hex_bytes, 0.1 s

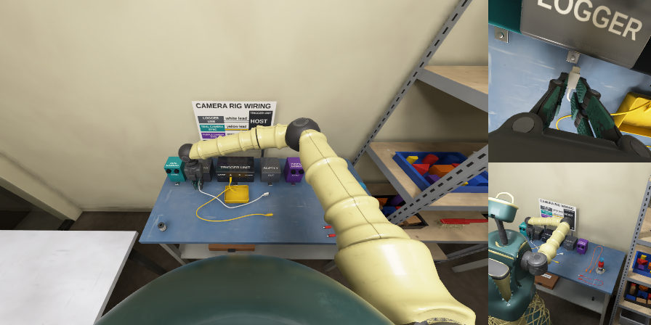R -248 723 539, 0 100 0, 100 0 0, 17. Base. Camera 785, 0 72 70, 100 0 0

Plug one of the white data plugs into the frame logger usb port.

7FD7FC805800800800EE5800800800
